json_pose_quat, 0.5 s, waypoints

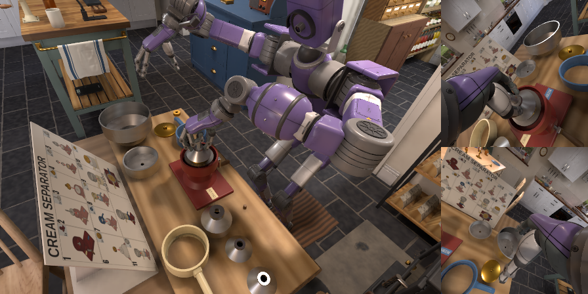R 542 -234 299, 1 0 -100, 100 -9 1, 96, tips 15 -12 123, 21 106 124, 4 106 125, -13 107 122. L 542 26 170, 6 2 -100, -86 51 -3, 30, tips 15 -24 125, 24 -69 126, 7 -70 125, -10 -42 56. Base. Camera 788 495 667, -41 -60 -69, -84 54 4
{"right": {"position": [0.542, -0.234, 0.299], "rotation": [0.002, 0.737, 0.676, 0.002], "gripper": 0.096, "thumb": [0.015, -0.012, 0.123], "index": [0.021, 0.106, 0.124], "middle": [0.004, 0.106, 0.125], "ring": [-0.013, 0.107, 0.122]}, "left": {"position": [0.542, 0.026, 0.170], "rotation": [0.030, -0.497, 0.867, -0.003], "gripper": 0.030, "thumb": [0.015, -0.024, 0.125], "index": [0.024, -0.069, 0.126], "middle": [0.007, -0.070, 0.125], "ring": [-0.010, -0.042, 0.056]}, "base": [0.000, 0.000, 0.000]}

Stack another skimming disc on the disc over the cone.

{"left": {"position": [0.542, 0.028, 0.199], "gripper": 0.034, "thumb": [0.015, -0.022, 0.125], "index": [0.024, -0.071, 0.126], "middle": [0.007, -0.072, 0.125], "ring": [-0.010, -0.041, 0.066]}}
